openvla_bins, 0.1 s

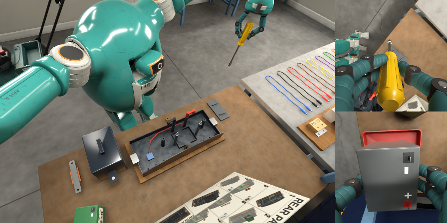R -236 430 354, -5 54 84, 88 -37 30, 63, tips 0 -42 145, 12 39 147, -12 39 147. L 320 -318 688, -6 55 83, 90 39 -19, 13, tips 0 16 145, 12 -12 145, -12 -16 146. Base. Camera 742, 6 -55 -83

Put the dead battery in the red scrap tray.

128 135 139 129 127 129 97 128 128 128 128 128 128 128 128 128 128 128 128 128 128 128 0 128 128 128 128 128 128 128 128 128 128 128 128
